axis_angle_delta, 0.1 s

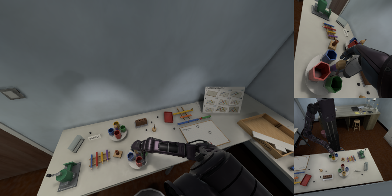R 378 -115 144, 0 0 -100, 84 54 0, 35, tips 13 15 105, 20 63 105, 5 63 105, -9 34 51, -18 33 47. Base. Head -31 42. Camera 121 -46 874, 64 -38 -67, -51 -86 0

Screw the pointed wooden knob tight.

position: 0.1 -0.1 0.0; rotation: 0.02 0.01 1.00 24.8; thumb: 0.0 0.0 0.0; index: 0.0 0.0 0.0; middle: 0.0 0.0 0.0; ring: 0.0 0.0 0.1; little: 0.1 -0.1 0.2
base: 0.0 0.0 0.0
